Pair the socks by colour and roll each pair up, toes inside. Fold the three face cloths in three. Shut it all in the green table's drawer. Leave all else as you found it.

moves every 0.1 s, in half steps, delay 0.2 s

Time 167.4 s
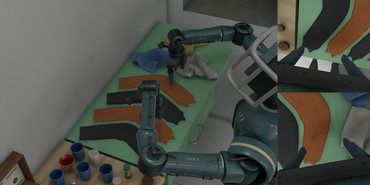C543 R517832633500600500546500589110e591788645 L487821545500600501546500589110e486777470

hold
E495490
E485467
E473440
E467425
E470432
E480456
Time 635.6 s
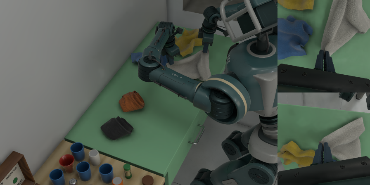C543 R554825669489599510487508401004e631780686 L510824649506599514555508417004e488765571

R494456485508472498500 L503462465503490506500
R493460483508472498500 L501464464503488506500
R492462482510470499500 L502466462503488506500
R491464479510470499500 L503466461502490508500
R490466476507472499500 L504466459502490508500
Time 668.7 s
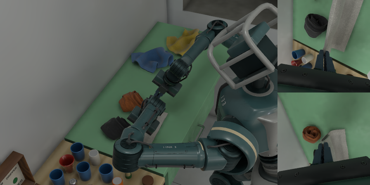C543 R492819588456587523577550460004e562775636 L466820540456587523577550460004e469752458

R475522513 L477520512
R477520512 L477520512
R480518510 L480518510
R484514509 L486514508
R490508507502500499500 L491508504
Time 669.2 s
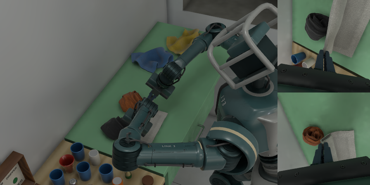C543 R485825592456587523577550460004e561778635 L459826544456587523577550460004e468755461

R495504504 L495504504
R497502500 L497502502
hold
hold
R500500500
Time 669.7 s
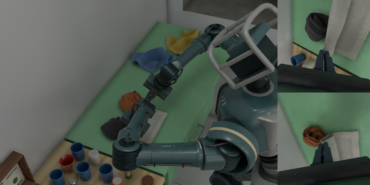C543 R483827593456587523577550460004e560779634 L457827545456587523577550460004e468757462

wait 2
R500500500501500502500
R500502500 L500502500501500502500
R500504500502500503500 L500504500502500503500
R502504499502500506500 L502506499504500505500
R503506498502500506500 L503508498504500505500
R504510499505500506500 L503508498503500508500
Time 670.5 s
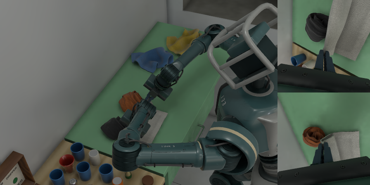C543 R483828593454586524576552460004e560779634 L457828545454586524576552460004e468757462

R504512499506500508500 L505510496504500509500
R506512498504500509500 L506512495504500509500
R508512497504500509500 L508512497504500509500
R509512496504500509500 L509512496506500508500
R513512493506500508500 L513514493506500508500
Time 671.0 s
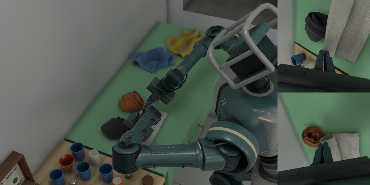C543 R484831592448581527572558462004e561781634 L459831544448581527572558462004e467759462

R514514492506500508500 L514514492504500509500
R516514491504500509500 L517514493503500508500
R516514491503500508500 L516512491503500508500e499506506
R516514491505500506500 L516512491504500509500
R516512491506500508500 L516512491506500508500
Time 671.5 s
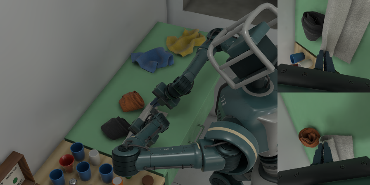C543 R488834590442576531567566464004e563785634 L462834542442576530567565465004e467763462

R517512490503500508500 L519514492505500506500
R517512490502500506500 L516512491502500506500
R517512493504500505500 L517512493502500506500
R519512492504500505500 L516512491504500505500
R516510491502500506500 L517510493504500505500
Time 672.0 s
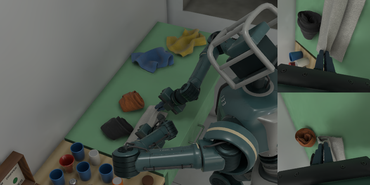C543 R493838588438571533562571467004e564789634 L467838539437571533562571467004e467767463

R516510491502500506500e499502498 L516510491
R513510493e492490499 L513508493502500503500
R508506494501500502500e487482499 L511506495502500503500
R506504498501500502500e489484498 L508504497
R504502499e493486500 L503502498
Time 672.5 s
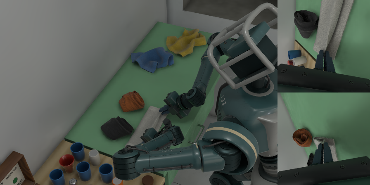C543 R497841586435568535559574468004e564790634 L471841537435567535560574469004e467771464

hold
hold
hold
R503502498 L503502498
R506502498e494492499 L505502496
R508502497e492488499 L508502497
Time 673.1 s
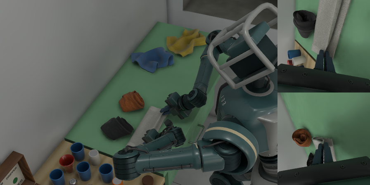C543 R497841585435567535559574468004e562787634 L472841537435567535560574469004e467772464

R506502495e493494497 L508502497
Re496498498
hold
hold
R500500500500500500514 L500500500498500501514
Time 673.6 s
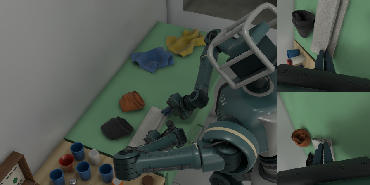C543 R499841584435567535559574468004e561786633 L473841536435567535560574469004e467773464

R500498500 L502498499
hold
R502498499
L500500500
hold
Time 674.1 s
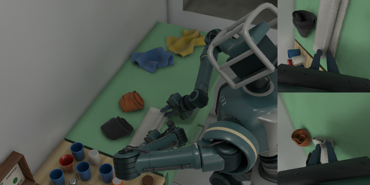C543 R499841584435567535559574468018e561785633 L474841536434567534559574469018e467772465

R500500500
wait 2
R503498500 L502498499
R506496498 L505498496500500497500
R511494495499500496500 L510494493499500496500
R515490494498500494500 L513490491496500495500
R517486493495500494500 L516486488495500494500
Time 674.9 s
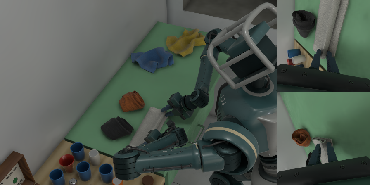C543 R500841584435567535559574468018e561785633 L474841536435567535560574469018e467772464

R518482494494500492500 L516482488496500491500
R515480497495500489500 L513480491495500489500
R512480496495500489500 L510480493495500489500
R509480499495500489500 L506480495495500489500
R507480500495500489500 L508480497495500489500e502470496
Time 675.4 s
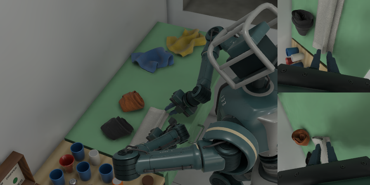C543 R504837582440573532565568466018e562782635 L478837533440573532565568466018e467769462

R507480500495500489500 L506480498493500490500e502472499
R507480500495500489500 L504480499493500490500
R504480499495500489500 L503480498495500489500
R504480499495500489500 L503480498495500489500
R506480501495500489500 L504480499495500489500
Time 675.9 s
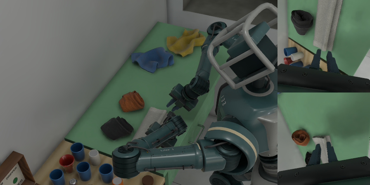C543 R507831582448581528571559462018e563778636 L480831532448581527571559462018e467762460

R506480501495500489500 L504480499495500489500
R504482502494500492500 L504482499496500491500
R503484500495500494500 L503484500497500492500
R503490500496500495500 L503490500
R500494500499500496500 L500494500498500497500
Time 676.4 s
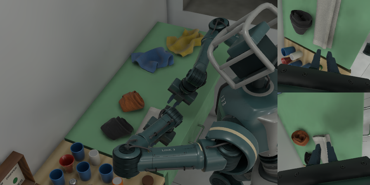C543 R508826582456587523577550460018e565773637 L481826532456587524577550459018e468757457

hold
hold
hold
B501498499
B503494496
